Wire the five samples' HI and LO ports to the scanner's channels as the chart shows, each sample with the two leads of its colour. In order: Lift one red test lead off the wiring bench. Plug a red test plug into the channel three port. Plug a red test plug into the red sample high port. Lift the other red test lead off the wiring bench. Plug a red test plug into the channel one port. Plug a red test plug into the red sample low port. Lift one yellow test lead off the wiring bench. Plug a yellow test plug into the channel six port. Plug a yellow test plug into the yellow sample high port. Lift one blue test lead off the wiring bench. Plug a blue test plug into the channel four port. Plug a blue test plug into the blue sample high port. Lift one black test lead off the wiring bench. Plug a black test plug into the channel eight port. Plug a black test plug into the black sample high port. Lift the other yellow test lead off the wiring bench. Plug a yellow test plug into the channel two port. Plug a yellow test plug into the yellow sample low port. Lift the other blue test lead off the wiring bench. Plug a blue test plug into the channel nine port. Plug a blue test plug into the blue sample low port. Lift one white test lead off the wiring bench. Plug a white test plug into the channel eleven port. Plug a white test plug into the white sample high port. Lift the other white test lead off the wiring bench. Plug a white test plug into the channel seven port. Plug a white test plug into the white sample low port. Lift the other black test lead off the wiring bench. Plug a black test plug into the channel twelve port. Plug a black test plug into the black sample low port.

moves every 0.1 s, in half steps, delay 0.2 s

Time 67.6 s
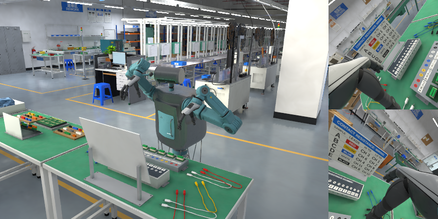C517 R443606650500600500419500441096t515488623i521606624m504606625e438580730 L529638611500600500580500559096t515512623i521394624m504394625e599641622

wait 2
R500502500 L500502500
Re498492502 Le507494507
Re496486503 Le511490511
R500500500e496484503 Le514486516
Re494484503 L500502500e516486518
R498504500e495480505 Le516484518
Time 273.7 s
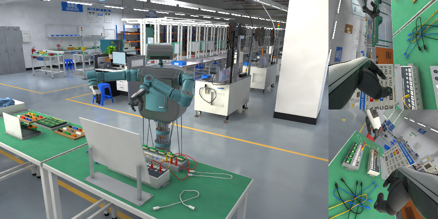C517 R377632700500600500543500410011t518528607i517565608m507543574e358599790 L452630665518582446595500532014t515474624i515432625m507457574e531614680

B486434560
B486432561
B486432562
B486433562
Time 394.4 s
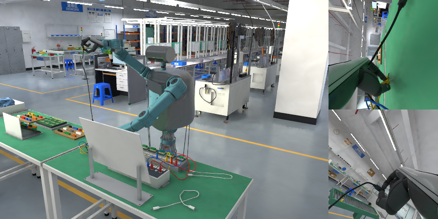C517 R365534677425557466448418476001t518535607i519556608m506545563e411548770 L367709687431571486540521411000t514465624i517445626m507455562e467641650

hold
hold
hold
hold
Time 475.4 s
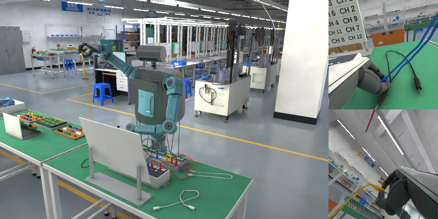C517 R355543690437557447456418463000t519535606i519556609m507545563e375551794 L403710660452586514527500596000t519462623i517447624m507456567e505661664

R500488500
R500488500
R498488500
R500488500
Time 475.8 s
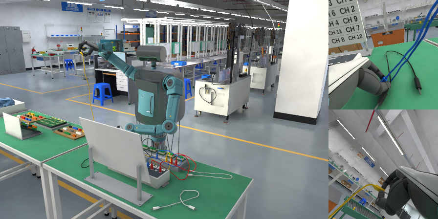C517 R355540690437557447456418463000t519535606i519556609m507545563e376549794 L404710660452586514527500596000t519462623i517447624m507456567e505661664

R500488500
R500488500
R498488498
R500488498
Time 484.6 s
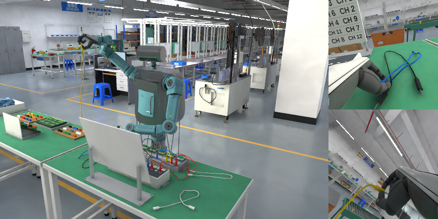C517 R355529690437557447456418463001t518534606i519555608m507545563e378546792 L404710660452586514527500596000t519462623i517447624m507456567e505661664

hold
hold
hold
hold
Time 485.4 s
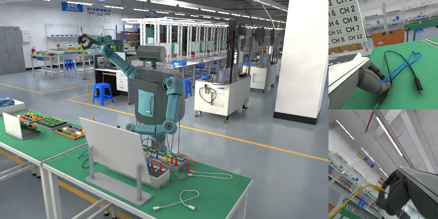C517 R355529690437557447456418463001t518534606i519555608m507545563e378546792 L404710660452586514527500596000t519462623i517447624m507456567e505661664

hold
hold
hold
hold
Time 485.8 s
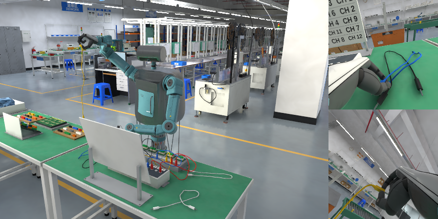C517 R355529690437557447456418463001t518534606i519555608m507545563e378546792 L404710660452586514527500596000t519462623i517447624m507456567e505661664

hold
hold
hold
L500500500500500500500
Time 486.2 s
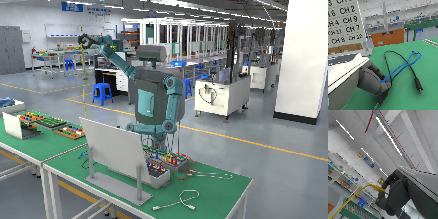C517 R355529690437557447456418463001t518534606i519555608m507545563e378546792 L404710660452586514527500596000t519462623i517447624m507456567e505661664

hold
hold
hold
hold
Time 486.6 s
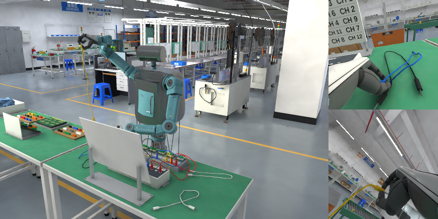C517 R355529690437557447456418463001t518534606i519555608m507545563e378546792 L403710660451586514528500596000t518462623i517447624m507456567e506661664

L500500500
hold
hold
hold
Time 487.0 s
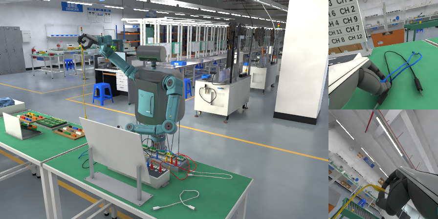C517 R355529690437557447456418463001t518534606i519555608m507545563e378546792 L403710660451586514527500596000t518462623i517447624m507456567e506661664

Lt498499500i500501500m500500501
Lt498505501i499494501m500501503
Lt498514501i499484501m500501505
Lt498517501i499480501m499499504
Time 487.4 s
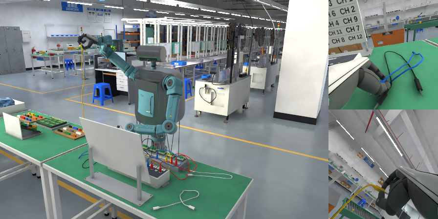C517 R355529690437557447456418463001t518534606i519555608m507545563e378546792 L404709660452586514527500596000t517462623i517447624m507456567e506661664

Lt498515500m499499503
Lt499508500m500500502
Lt500503500m500500502
hold
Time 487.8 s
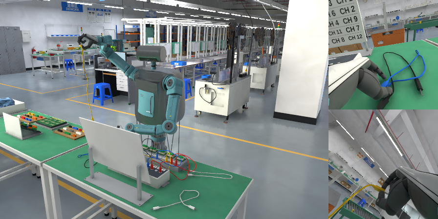C517 R355529690437557447456418463001t518534606i519555608m507545563e378546792 L404710660452586514527500596017t515475624i516431625m506456571e506661664

L500498500m500500501
L502492500m500501501
Rt501518490 L502482500
L502468500
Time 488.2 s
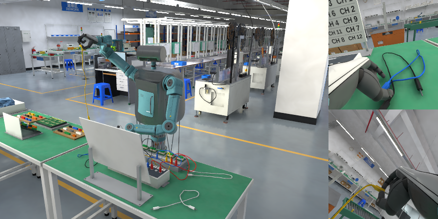C517 R355529690437557447456418463001t518534606i519555608m507545563e378546792 L404710660452586514527500596025t515480624i516426625m506456573e506661664

L502452502
L503440510498502498500
L498438518495508493500e486490484
L488446519487516488500e468484482
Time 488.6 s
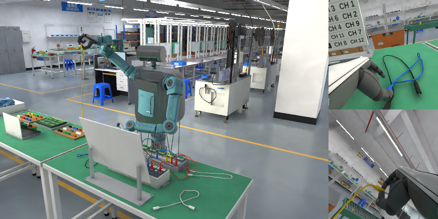C517 R355529690437557447456418463001t518534606i519556608m507545563e378546792 L404703660451586513527500596024t515480624i515426625m506457574e506661663

L480454518480520483500e456482483
L474458517478524479500
L470462516478524479500
L468466518480524481500
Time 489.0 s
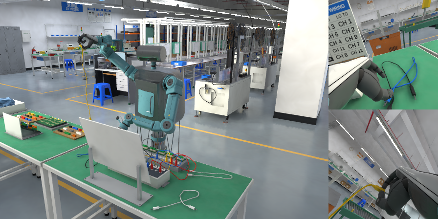C517 R355529690437557447456418463001t518534606i519556608m507545563e378546792 L402691664459591510537506593024t515480624i515426625m506457574e501658660

L468468518480524481500
L467466520478524479500
L469468520478524479500
L471470521478524481500
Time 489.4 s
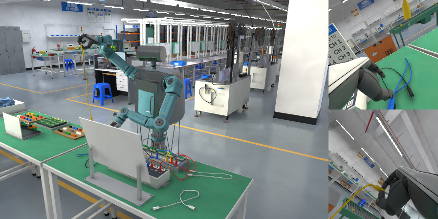C517 R355529690437557447456418463001t518534606i519556608m507545563e378546792 L397685667472596503552513585024t515480624i515426625m506457574e489653658

L473472521478524481500
L475470523480524481500
R502508496 L479472524480524481500
R510530487 L483474524478522481500e457466505
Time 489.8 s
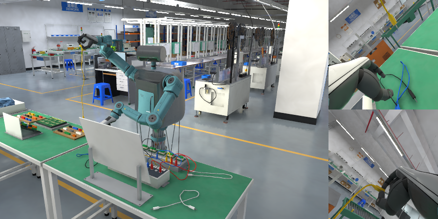C517 R355529690437557447456418463001t518534606i519556608m507545563e378546792 L391678671487599489570517570024t515480624i515426625m506457574e478648659

R519552476 L485476522478522481500
R524568469 L487478523480524479500
R526576465 L489480521480524479500
R529578463e494510463 L490480517478524481500
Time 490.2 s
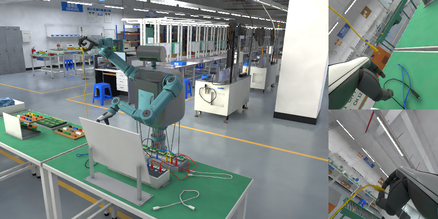C517 R357534688437557447456418463001t518534606i519556608m507545563e377547791 L387672675498597474582516554024t515480624i515426625m506457574e469641660

R529578463e497510459 L490482515478524481500
R528576465e497512455 L493484511478524481500
R528578465e498516451 L491488505480524481500
R529578463e498518447 L486490500480524481500
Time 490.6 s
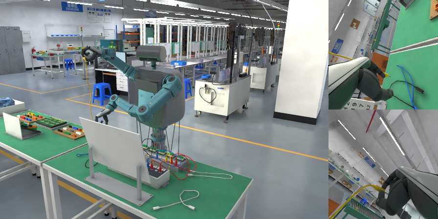C517 R363550680437557447456418463001t518534606i519556608m507545563e376549783 L385668679506591459592510537024t515480624i515426625m506457574e462635662

R526572465e500520448 L481492492482520484500
R521558474 L472494480489512489500
R514538484 L471496476e486474498
R507518493 L482496486e491480495
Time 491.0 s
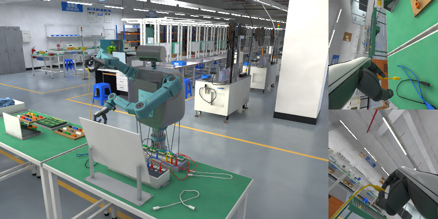C517 R369566673437557447456418463001t518534606i519556608m507545563e375553773 L383665678510583445598502520024t515480624i515426625m506457574e458630663

hold
R500500500
hold
hold
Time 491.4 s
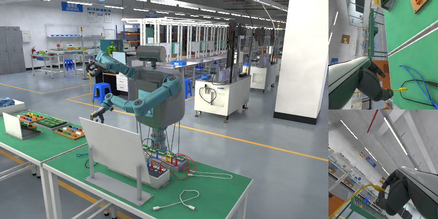C517 R371572671437557447456418463001t518534606i519556608m507545563e375555769 L379665675511582444598500518024t515480624i515426625m506457574e456627662

hold
hold
hold
hold
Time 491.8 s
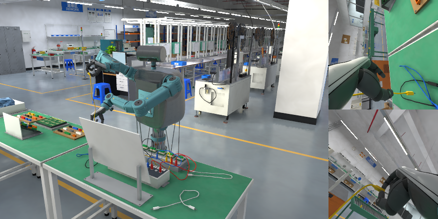C517 R371572670437557447456418463001t518534606i519556608m507545563e376555769 L379665675510582444598500518024t515480624i515426625m506457574e456627662

hold
Lt500497500i499503500
Lt500495500i499505500
Lt500495500i500505500
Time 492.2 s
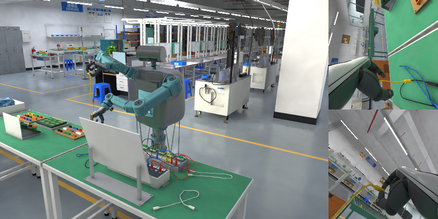C517 R371572671437557447456418463001t518534606i519556608m507545563e375555769 L379665675510582444598500518024t515480624i515426625m506457574e456627662

Lt500499500i500501500
Lt501493499i501507499m500500499
Lt500499500i500502500m500499500
Lt501494499i501507499
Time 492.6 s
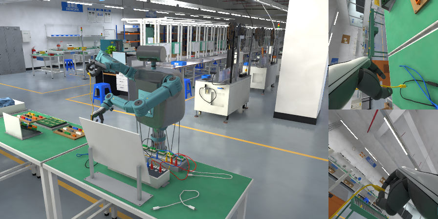C517 R371572671437557447456418463001t518534606i519556608m507545563e375555769 L379665675510582444598500518018t515476624i515430625m506457574e456627662

Lt501486496i502514496m500500497
Lt500501500i500499500m500500501
Li499494501m500500501
Lm500500502
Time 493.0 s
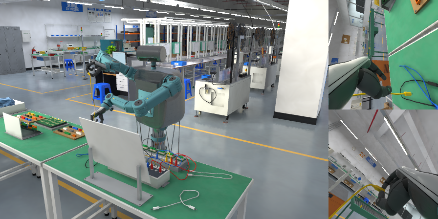C517 R371572671437557447456418463001t518534606i519556608m507545563e375555769 L379665675510582444598500518007t516469623i516439624m506456573e456627662

hold
hold
hold
hold
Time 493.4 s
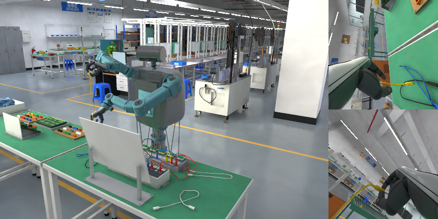C517 R371572671437557447456418463001t518534606i519556608m507545563e375555769 L379665675510582444598500518014t515473624i516433625m506456574e456627662

hold
hold
hold
hold
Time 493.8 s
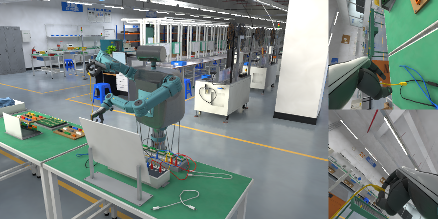C517 R371572671437557447456418463001t518534606i519556608m507545563e375555769 L379665675510582444598500518014t515474624i516433625m506456574e456627662

hold
hold
hold
hold
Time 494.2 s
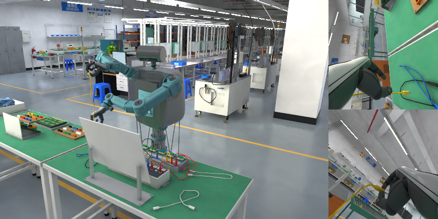C517 R371572671437557447456418463001t518534606i519556608m507545563e375555769 L379665675510582444598500518014t515474624i516433625m506456574e456627662

hold
hold
hold
hold
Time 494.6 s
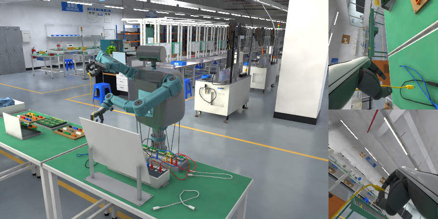C517 R371572671437557447456418463001t518534606i519556608m507545563e375555769 L379665675510582444598500518014t515474624i516433625m506456574e456627662

hold
hold
hold
hold
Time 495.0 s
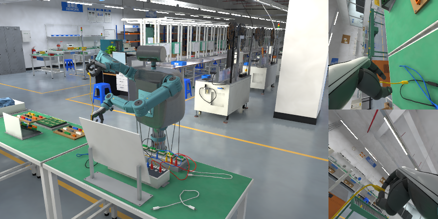C517 R371572671437557447456418463001t518534606i519556608m507545563e375555769 L379665675510582444598500518014t515474624i516433625m506456574e456627662

hold
hold
Ri504483487
hold
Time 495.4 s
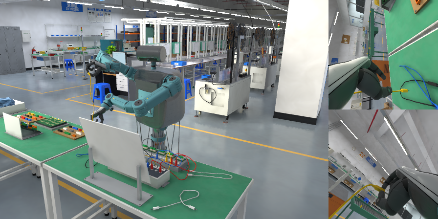C517 R371572671437557447456418463001t518534606i519556608m507545563e375555769 L379665675510582444598500518014t515474624i516433625m506456574e456627662

hold
hold
hold
hold
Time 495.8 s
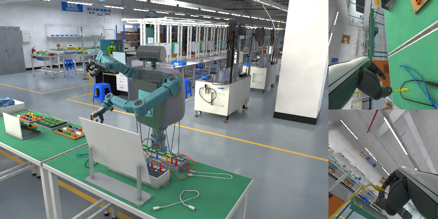C517 R371572671437557447456418463001t518535606i519556608m507545563e375555769 L379665675510582444598500518014t515474624i516433625m506456574e456627662

hold
hold
hold
hold
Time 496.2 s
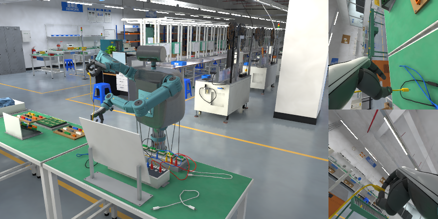C517 R371572671437557447456418463001t518535606i519556608m507545563e375555769 L379665675510582444598500518014t515474624i516433625m506456574e456627662

hold
hold
hold
hold
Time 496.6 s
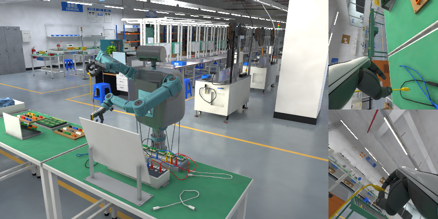C517 R371572671437557447456418463001t518535606i519556608m507545563e375555769 L379665675510582444598500518014t515474624i516433625m506456574e456627662

hold
hold
hold
hold
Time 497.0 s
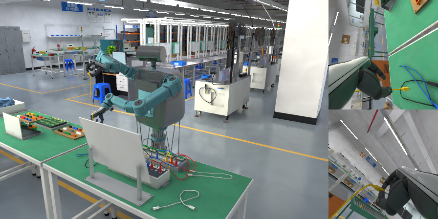C517 R371572671437557447456418463001t518535606i519556608m507545563e375555769 L379665675510582444598500518014t515474624i516433625m506456574e456627662

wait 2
L497520492498498496500e496494503
L494542483497494494500e491490507
L493560477497492490500e490500517
L491568473497490490500e491512525
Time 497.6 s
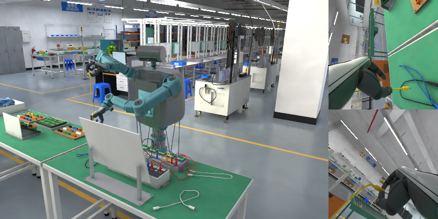C517 R371572671437557447456418463001t518535606i519556608m507545563e376555769 L379666674511582443598499519014t515474624i516433625m506456574e456626662

L491570471495490487500
L494570469495492489500
L500564464497494492500
L507556457499496494500
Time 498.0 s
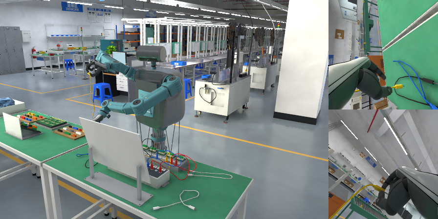C517 R371572670437557447456418463001t518535606i519556608m507545563e375555769 L377678669521579443597493525014t515474624i516433625m506456574e453628668

L511540457
L512526467
L508512481
hold
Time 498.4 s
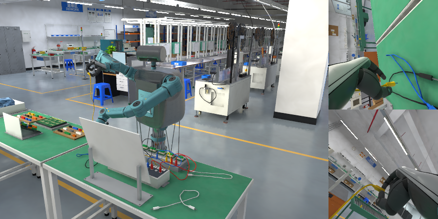C517 R371572671437557447456418463001t518535606i519556608m507545563e376555769 L378690661528576442595487529014t515474624i516433625m506456574e454631670

hold
hold
L500500500
hold
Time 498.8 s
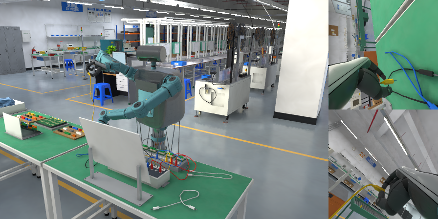C517 R371572671437557447456418463001t518535606i519556608m507545563e375555769 L379693658528577442595487529014t515474624i516433625m506456574e455632669

Li500499500
L498500502500498500500t500496500i500503500
L497500506502496500500
L497500506504496500500i500504500
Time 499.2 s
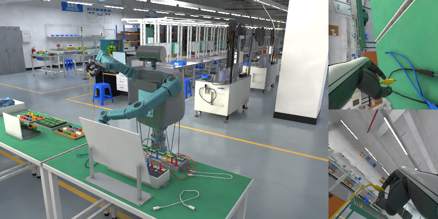C517 R371572671437557447456418463001t518535606i519556608m507545563e375555769 L379693658528577442595488529015t515474624i516433625m506456574e455632669

Lt500497500i500504500
Lt500497500
Li500504500
Lt499497500i500504500
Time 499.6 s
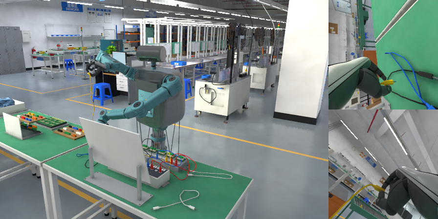C517 R371572671437557447456418463001t518535606i519556608m507545563e375555769 L379693659529578444594487531008t516470624i516437625m506456574e455631670

Lt499497500i500504500
Li500504500
hold
Lt501492498i501509497m500500499
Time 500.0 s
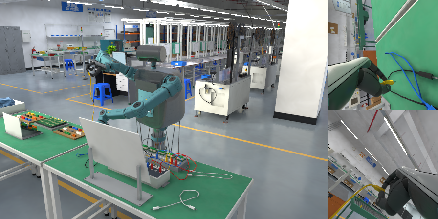C517 R371572671437557447456418463001t518535606i519556608m507545563e375555769 L379693659529578444594487531003t515466624i516441625m506456574e454631670

Lt502482493i503517492m500500497
Lt503475490i504523489
Lm500500497
Lm500500497
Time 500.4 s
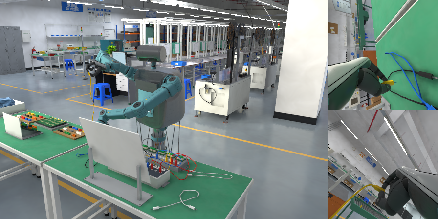C517 R371572671437557447456418463001t518535606i519556608m507545563e376555769 L379693659529578444594487531000t515465624i516444625m506456573e454631670

Li502523489m500500497
Lm500500497
hold
R500500500500500498500 L500494500t506477490m500500497
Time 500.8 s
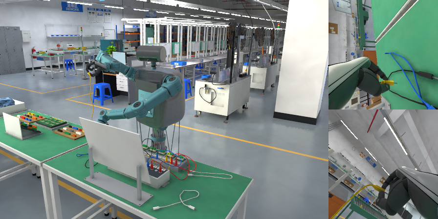C517 R371572671437557447456418463001t518535606i519556608m507545563e375555769 L379693659529578444594487531000t513464623i519444625m506456569e454631670

R500498498501500492500 L504470497500500502500
R502498496502502486500 L513444490m500500497
R507498491502502480500 L531430476499500506500e529478431
R510498485503500476500 L547430465499500510500e544478417
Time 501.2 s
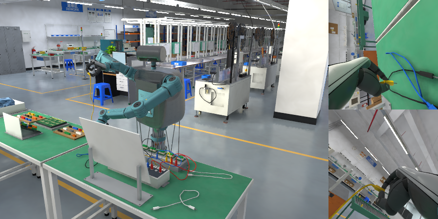C517 R371572670439559447454419463001t518535606i519556608m507545563e375555769 L379690659528578444594488531000t514463623i518444625m506456566e455631668

R512500481503500474500 L560438455499502510500t507478491m500499498
R515500480503500474500 L566446452499500510500
R517500478503500476500 L571452448499500510500
R517498478503502476500 L571458446499500508500
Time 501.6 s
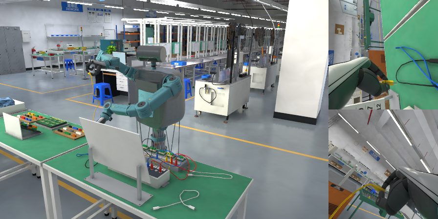C517 R373572668449569449442428462000t518535606i519556608m507545563e376555767 L388676652523579443595494530000t514463623i518443625m506456564e464627652

R517498478503502476500e515494478 L574462442499500508500
R515500480503500474500e512494481 L574462442499500510500
R512498483503500474500 L575464445499500512500
R508498487503500476500 L571466448499500512500e592476459
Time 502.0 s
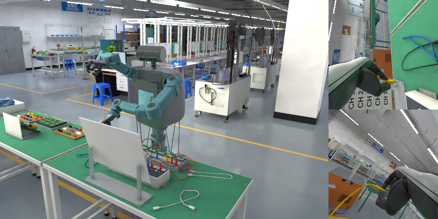C517 R377572663462578451429441461000t518535606i519556608m507545563e379555762 L402667641516580442596501529000t516464624i518443625m506455563e480625638

R503500492502500482500 L555476460499500512500
R500500496502500486500 L535484474499502512500
R498500500 L518494488
hold
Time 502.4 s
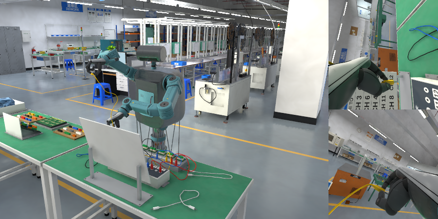C517 R379572660475585453421454460000t518535606i519556608m507545563e380555759 L417660630508581441595511528000t517464624i518443625m506455563e499620629

hold
hold
hold
hold
